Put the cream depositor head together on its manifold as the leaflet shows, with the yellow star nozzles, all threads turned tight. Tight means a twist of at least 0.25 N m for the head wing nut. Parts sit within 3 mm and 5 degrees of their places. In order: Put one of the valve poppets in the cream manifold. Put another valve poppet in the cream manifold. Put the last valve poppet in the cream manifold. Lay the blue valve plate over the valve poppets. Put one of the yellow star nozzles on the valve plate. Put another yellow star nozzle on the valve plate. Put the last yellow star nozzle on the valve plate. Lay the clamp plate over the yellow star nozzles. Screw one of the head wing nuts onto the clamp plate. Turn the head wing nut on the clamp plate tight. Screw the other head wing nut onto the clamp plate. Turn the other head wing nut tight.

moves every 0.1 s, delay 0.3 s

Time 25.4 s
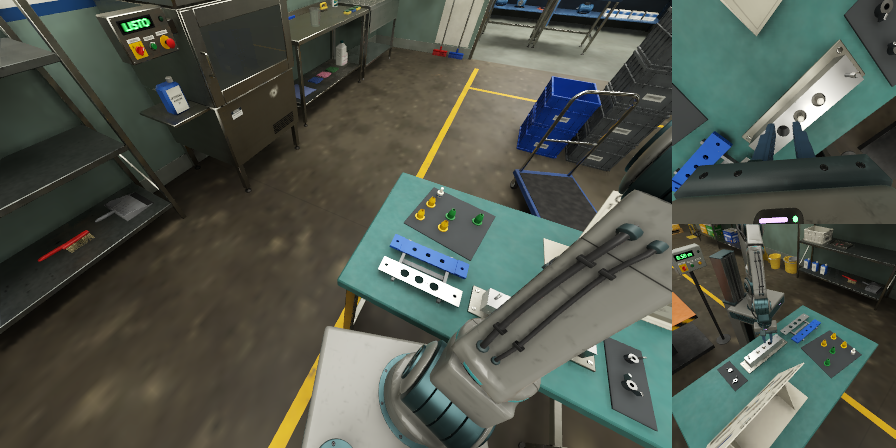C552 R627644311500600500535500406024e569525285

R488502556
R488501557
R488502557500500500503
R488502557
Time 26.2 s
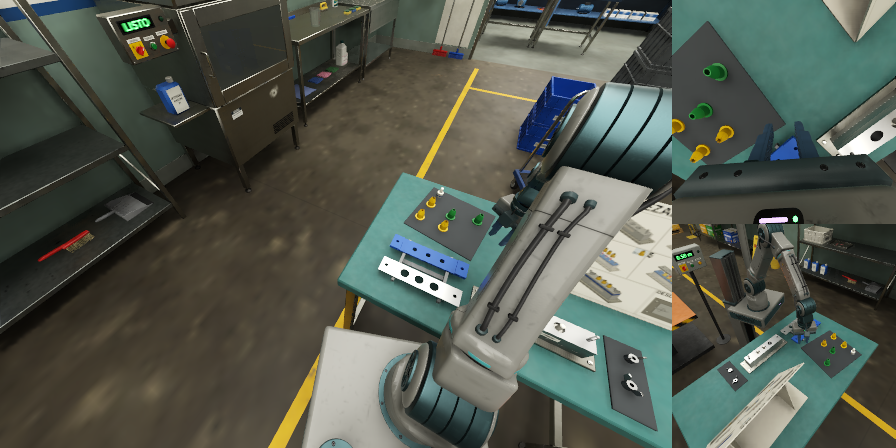C552 R617646358500600499534500406030e569536307

R488502557501500500503
R488502556
R488502556
R487503556
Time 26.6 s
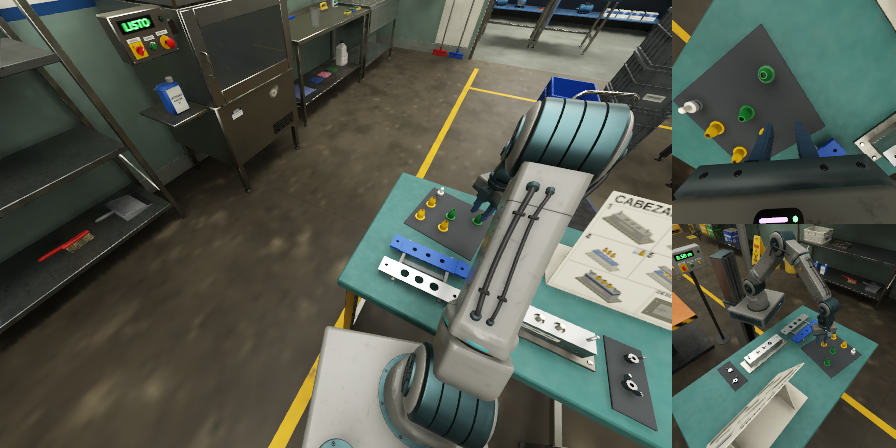C552 R612646381500600499534500406030e568546320

R487504556
R488506554
R490509549
R493513535
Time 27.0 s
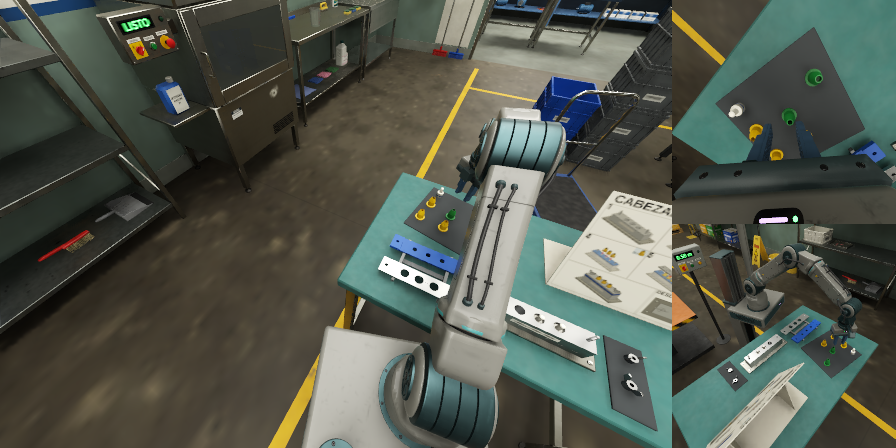C552 R608647401500600500534500406033e568556330

R496515519
R499510507
R500504502
hold
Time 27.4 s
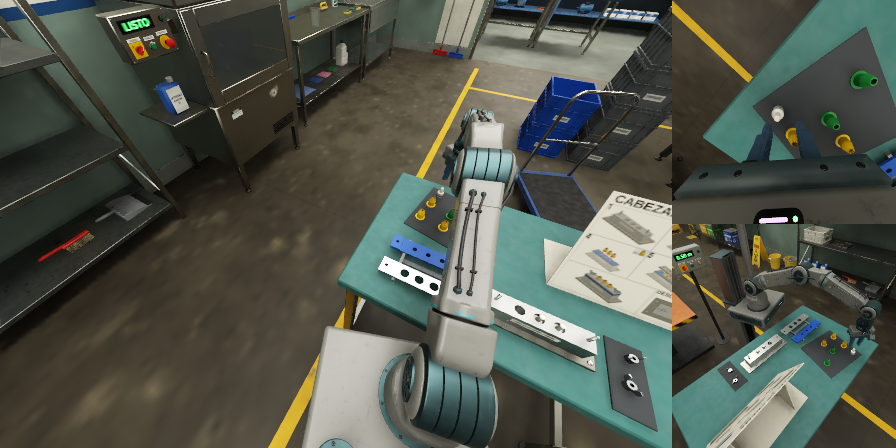C552 R604652421500600500534500406033e570579342

hold
R500510500
R499519499
R499523499
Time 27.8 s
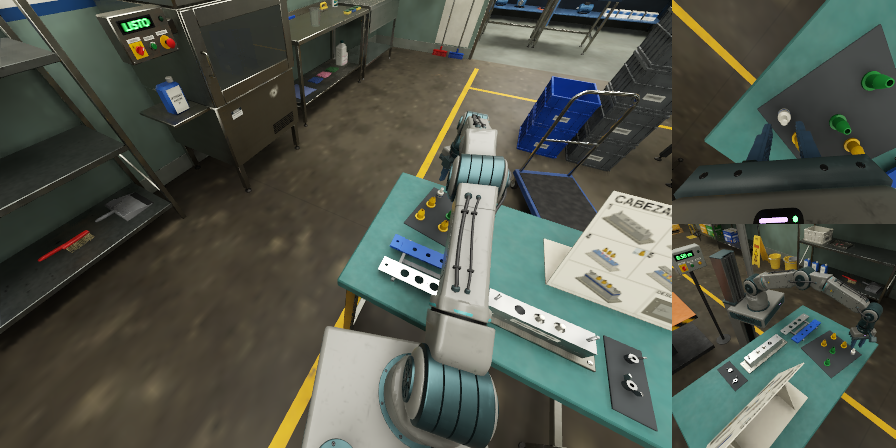C552 R604654422500600500534500406033e570580342

R499517500
R500510500
hold
hold
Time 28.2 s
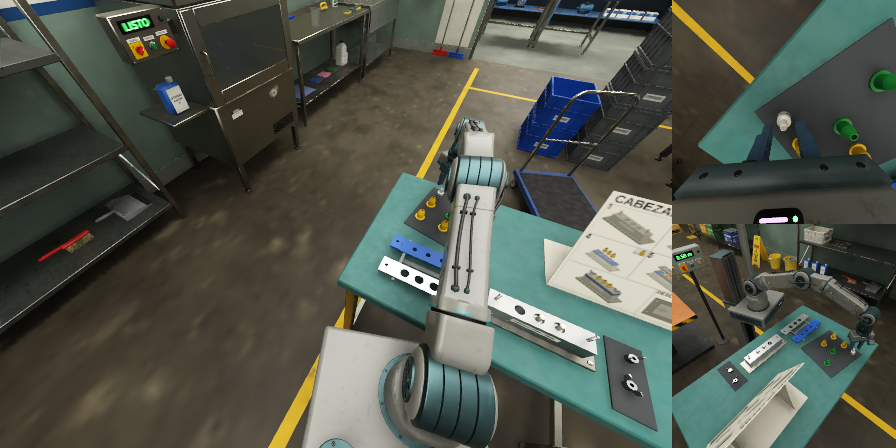C552 R604660422500600500534500406033e570582343

R500499500500500501474
hold
hold
hold
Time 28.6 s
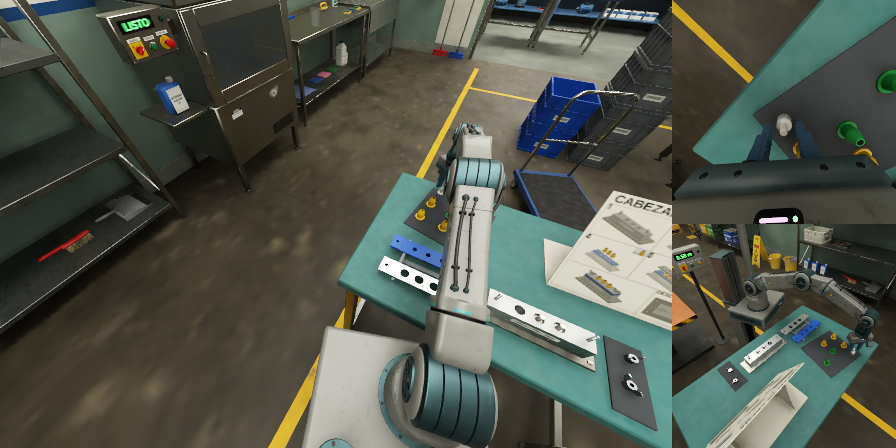C552 R604662422500600500534500406033e570582343

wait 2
R500487500
R500472499
R500455498
R501449493
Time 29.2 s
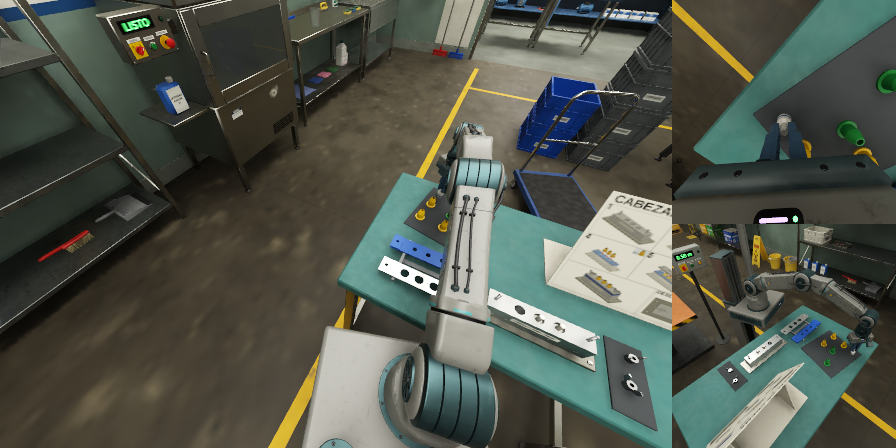C552 R603662422499600500534501406011e570583343

R504455478499501500500
R506467460499502500500
R508482447500502500500
R508493442
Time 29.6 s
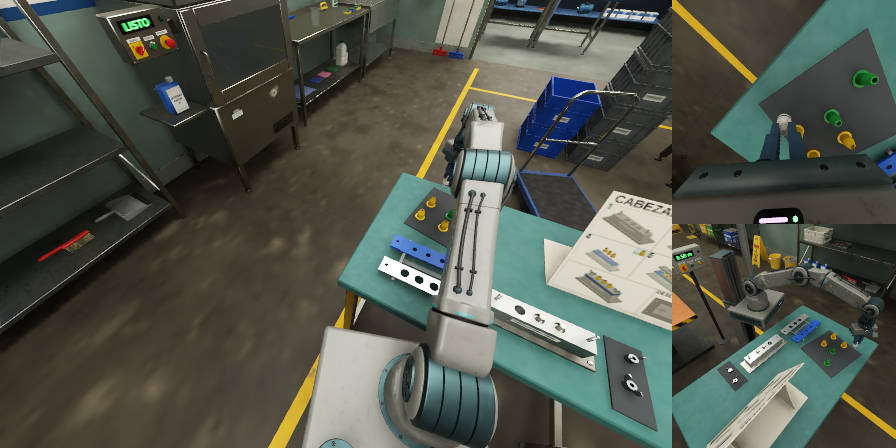C552 R604642418499600500534501406011e569571338

R508500440500501500500
R508501440499501500500
R509500440499501500500
R509500441499501500500
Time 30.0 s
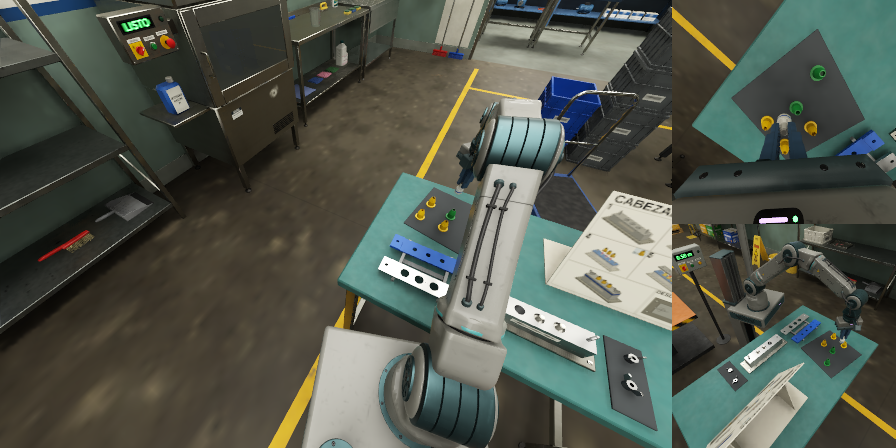C552 R607638396499600501532501405011e566549324

R509501441
R508501440499501500500
R508500440499502501500
R509500441
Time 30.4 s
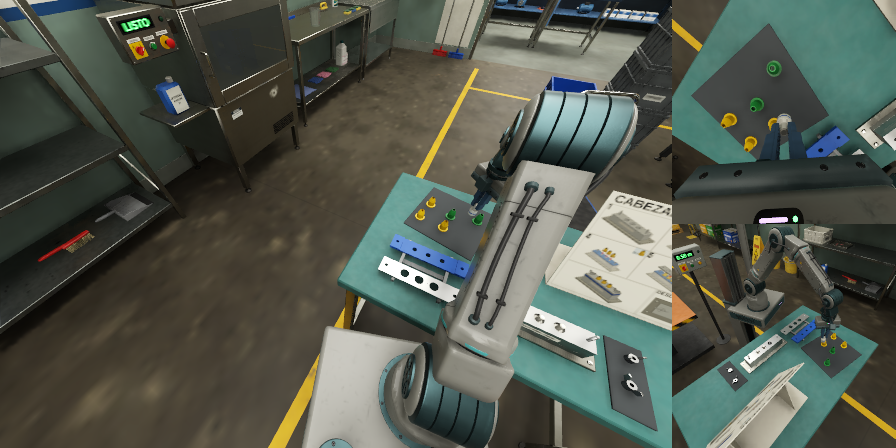C552 R610638372500600501531501405011e565536309

R509500441500501500500
R509500441500501500500
R508500440
R509500440499501500500
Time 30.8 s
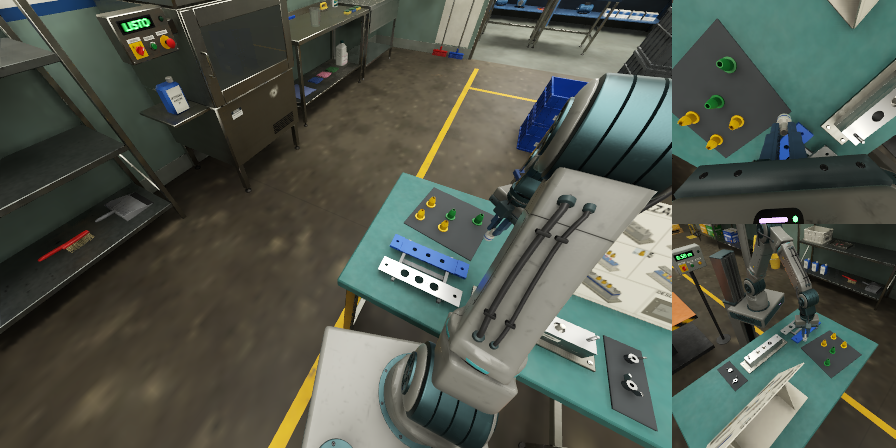C552 R613639347499600501529501404011e564528296

R509501441499501500500
R509501442499502500500
R508505445
R507510451500501500500
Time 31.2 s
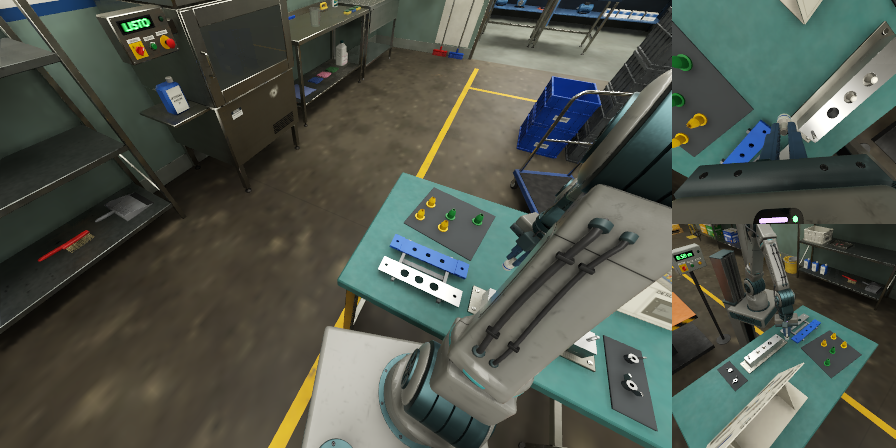C552 R617639323499600501528501404011e562523283

R504517469
R502520486
R501515497
R500506500
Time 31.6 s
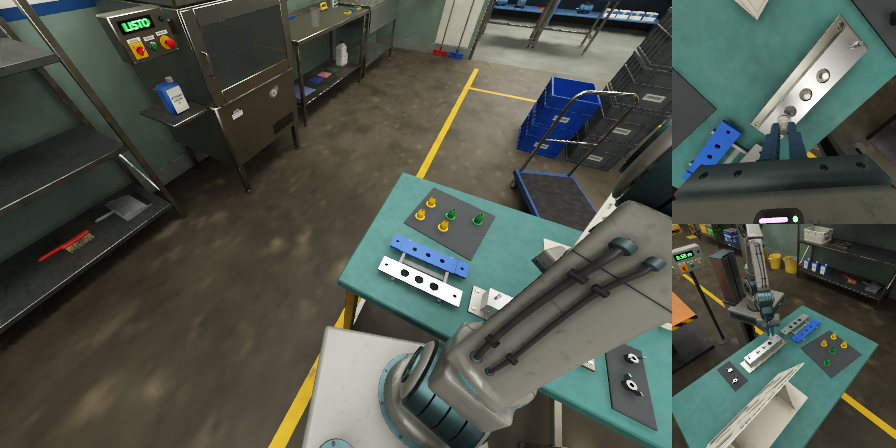C552 R619643304499600501526501403011e563522277

hold
hold
hold
hold
